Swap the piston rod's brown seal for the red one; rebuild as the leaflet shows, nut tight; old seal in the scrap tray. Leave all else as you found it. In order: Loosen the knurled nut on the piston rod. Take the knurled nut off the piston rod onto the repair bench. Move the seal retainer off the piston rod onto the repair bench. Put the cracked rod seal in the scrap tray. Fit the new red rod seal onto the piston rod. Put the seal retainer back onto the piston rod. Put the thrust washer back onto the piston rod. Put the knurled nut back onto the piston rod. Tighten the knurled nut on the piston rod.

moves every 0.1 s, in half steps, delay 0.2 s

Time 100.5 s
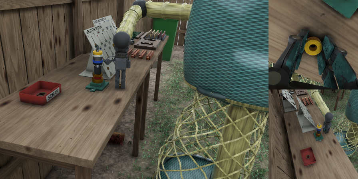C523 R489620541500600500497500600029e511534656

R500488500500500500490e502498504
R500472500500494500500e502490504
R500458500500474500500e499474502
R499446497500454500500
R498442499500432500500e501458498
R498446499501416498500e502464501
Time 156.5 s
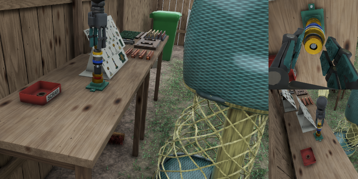C523 R459569540500600500579500439041e533442606

hold
hold
hold
hold
hold
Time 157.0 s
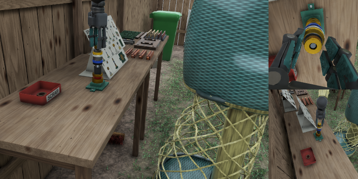C523 R459569540500600500580500439041e533442606

hold
R500500500501454498500e487518530
R501500503503406499500e474540562
R499502504500390500500
R499500502500390500500e473554569
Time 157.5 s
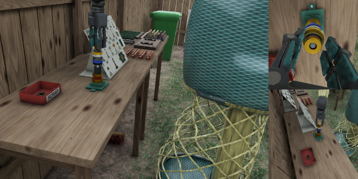C523 R459569540500600500592500460041e530446613

R501498498500390500500
R501500498500390500500e476556556
R500502500500390500500e477558552
R499502502500390500500e477558547
R500500500500390500500e479554541
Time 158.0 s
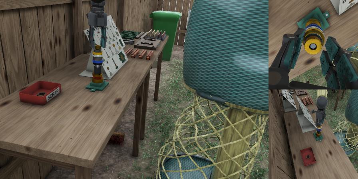C523 R459569540500600500580500560041e523461629

R501500498500390500500e481552535
R500502500502392501500e483550532
R499502502502396501500e484548528
R500502500501396498500e484548523
R501500498501394498500e485546521
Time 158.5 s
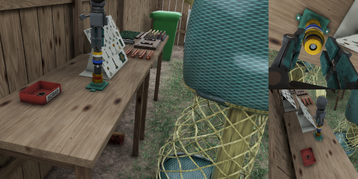C523 R459569540500600500488500599041e518475639

R501500498500394500500
R500500500500396500500e490540518
R501500498500394500500e489546517
R500500500500394500500e490542515
R500500500500394500500e491536513
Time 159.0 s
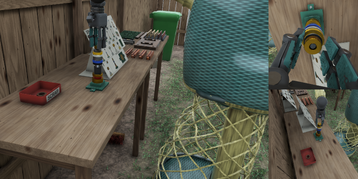C523 R459569540500600500410500543041e515487645

R501502498500396500500e490536510
R500500500500396500500e492534509
R500502500500398500500e491534506
R500500500500398500500e493532507
R503500499500400500500e494528505
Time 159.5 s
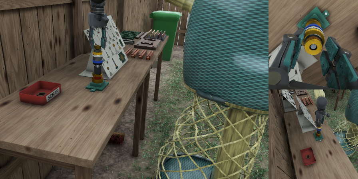C523 R459569540500600500415500447041e512497648

R500500500500400500500e494528505
R500502500500400500500e493528503
R500500500500398500500e495528504
R501500498500398500500e495526504
R501500498500400500500e495526504
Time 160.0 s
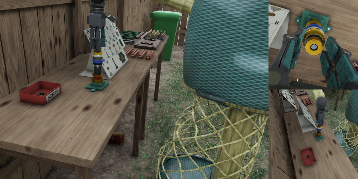C523 R459569540500600500504500400041e511505649

R501500498500400500500e494524501
R500502500500400500500e496522502
R500498500500422500481
R500500500500464500500
R501500498500492500500
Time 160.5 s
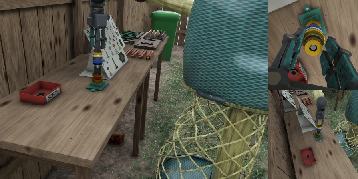C523 R459569540500600500577500437041e510510650

hold
hold
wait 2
R500500500500500500490
hold
hold
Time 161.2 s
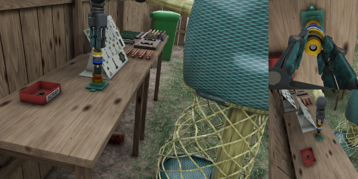C523 R459569540500600500583500444029e510510650

hold
hold
R500500500500544500500e502496501
R500500500500586500500e503488499
R500500500500600500500e502480494
R500500500502600501500e503476495
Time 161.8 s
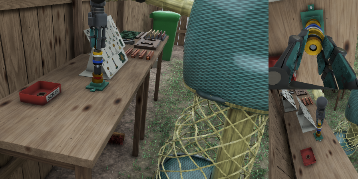C523 R459569540500600500561500420028e510509650

R500500500502602501500
R499500502500602500500e505474496
R499500502500602500500e503478495
R499500502500602500500e504474493
R499500502502600501500e506470495
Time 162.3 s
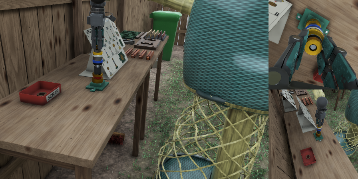C523 R459569540500600500469500405028e511502649

R499500502502602501500
R499500502500602500500e507466493
R499500502500602500500e506472492
R499500502500602500500e507468490
R499500502502604501500e508464488
